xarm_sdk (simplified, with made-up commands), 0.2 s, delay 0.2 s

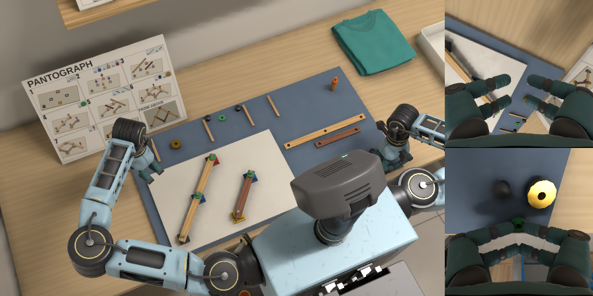R 239 -385 845, -21 0 -98, -1 -100 0, 11, tips 19 -14 109, 19 13 109, -19 6 108, -19 -6 108. L 470 312 958, 1 0 -100, 91 41 1, 20, tips 19 18 109, 19 -18 109, -19 -19 109, -19 18 109. Base. Camera -139 309 2242, 41 -16 -90, -39 -92 -1
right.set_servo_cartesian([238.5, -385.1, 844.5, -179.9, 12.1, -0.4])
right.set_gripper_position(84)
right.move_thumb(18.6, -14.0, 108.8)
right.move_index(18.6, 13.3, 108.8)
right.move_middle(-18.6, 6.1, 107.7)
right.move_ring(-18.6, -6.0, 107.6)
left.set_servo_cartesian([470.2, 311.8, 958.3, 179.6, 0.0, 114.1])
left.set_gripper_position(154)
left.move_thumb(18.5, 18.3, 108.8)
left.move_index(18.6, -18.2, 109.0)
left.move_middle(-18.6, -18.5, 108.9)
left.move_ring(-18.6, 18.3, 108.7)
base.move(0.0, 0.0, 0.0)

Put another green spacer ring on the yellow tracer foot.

right.set_servo_cartesian([273.2, -294.0, 864.5, -179.8, 12.1, -0.3])
right.set_gripper_position(0)
right.move_thumb(18.6, -7.9, 104.7)
right.move_index(18.6, 4.4, 102.9)
right.move_middle(-18.6, -0.1, 102.7)
right.move_ring(-18.6, 0.1, 103.6)
left.set_servo_cartesian([470.7, 311.9, 958.3, 179.6, 0.0, 114.0])
left.set_gripper_position(153)
left.move_thumb(18.5, 18.0, 108.8)
left.move_index(18.6, -18.1, 108.9)
left.move_middle(-18.6, -18.8, 109.1)
left.move_ring(-18.6, 18.5, 108.8)
base.move(0.1, 0.0, 0.0)
